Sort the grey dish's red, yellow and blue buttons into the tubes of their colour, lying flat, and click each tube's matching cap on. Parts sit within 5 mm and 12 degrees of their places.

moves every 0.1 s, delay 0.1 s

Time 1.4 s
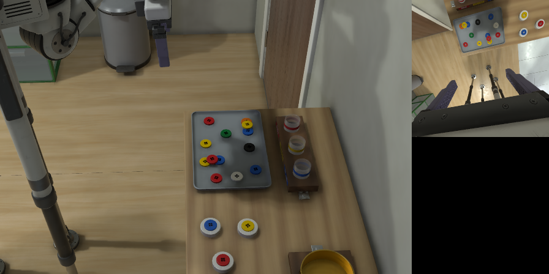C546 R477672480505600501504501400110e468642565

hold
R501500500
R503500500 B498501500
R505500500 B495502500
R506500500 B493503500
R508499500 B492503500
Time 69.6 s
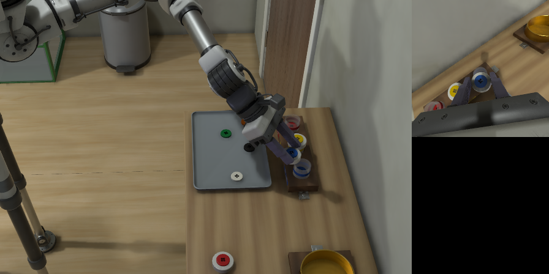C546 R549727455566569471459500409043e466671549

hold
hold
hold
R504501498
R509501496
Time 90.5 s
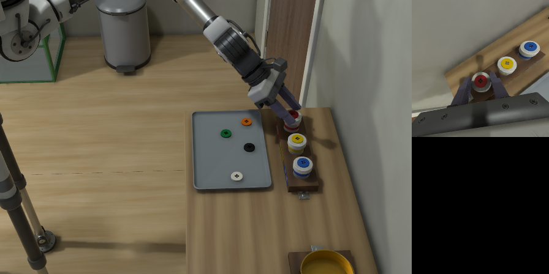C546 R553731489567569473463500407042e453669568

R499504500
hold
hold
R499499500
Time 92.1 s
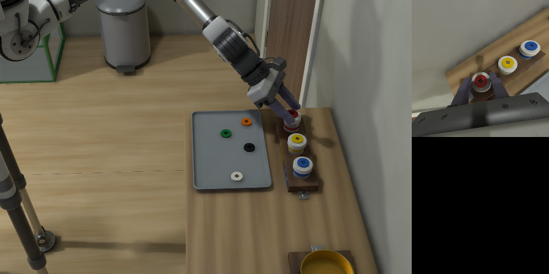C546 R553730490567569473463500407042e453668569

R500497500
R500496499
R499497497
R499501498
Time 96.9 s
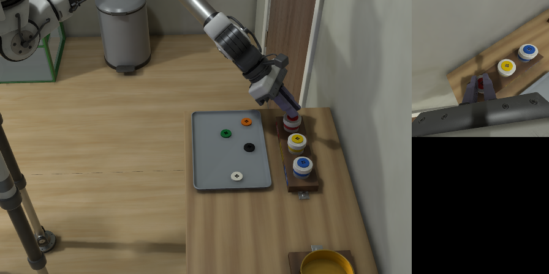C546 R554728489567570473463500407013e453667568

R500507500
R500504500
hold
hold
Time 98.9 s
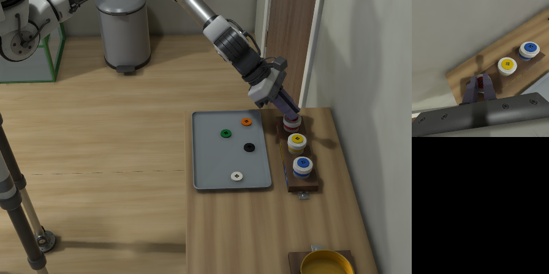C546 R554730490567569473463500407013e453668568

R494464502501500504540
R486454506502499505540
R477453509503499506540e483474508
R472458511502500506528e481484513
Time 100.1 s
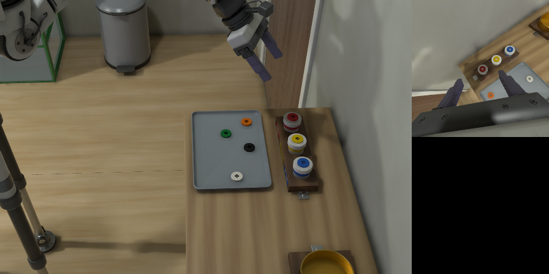C546 R538698496557579477463500407080e442655575

hold
hold
hold
hold
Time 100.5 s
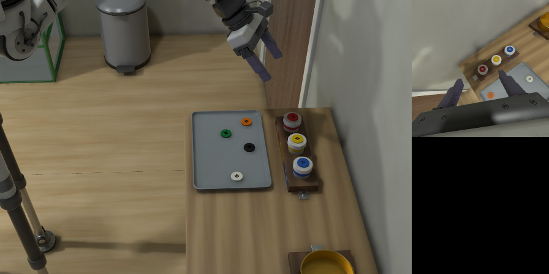C546 R538698496557579477463500407080e442655575

hold
hold
hold
hold
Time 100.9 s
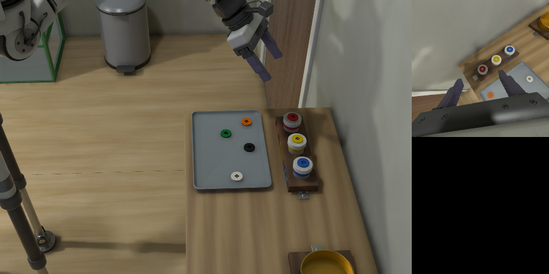C546 R538698496557579477463500407080e442655575

done
